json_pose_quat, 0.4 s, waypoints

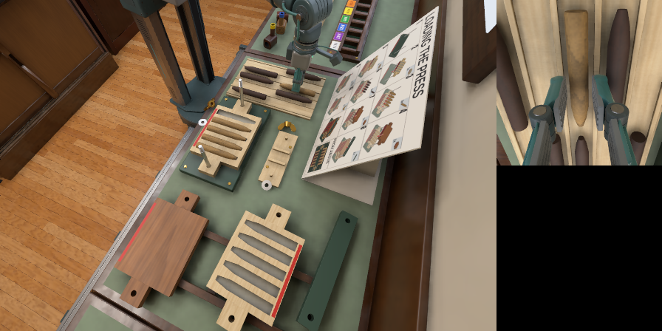R 694 -153 42, 1 0 -100, 22 -97 0, 23. Base. Camera 918 -696 580, -30 34 -89, 81 59 -4
{"arm": {"position": [0.694, -0.153, 0.042], "rotation": [0.002, -0.994, -0.113, -0.003], "gripper": 0.023}, "base": [0.000, 0.000, 0.000]}

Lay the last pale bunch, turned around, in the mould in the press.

{"arm": {"position": [0.695, -0.153, 0.029], "gripper": 0.016}}
